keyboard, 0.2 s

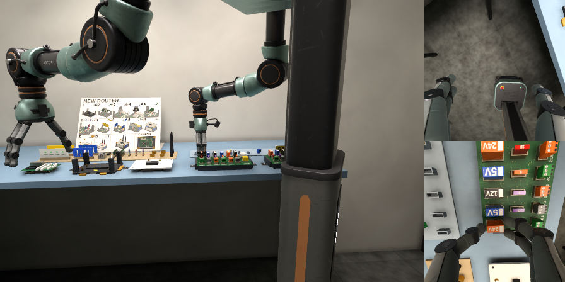R -48 281 1074, 1 100 0, 8 -1 -100, 30, tips 0 -23 146, 12 24 146, -12 24 147. L -459 179 678, 0 100 0, 49 0 87, 126, tips 0 75 145, 12 -74 147, -12 -74 147. Base. Camera 334, 0 21 98, 100 1 0

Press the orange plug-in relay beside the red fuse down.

R> z3 thumb 0 -2 0
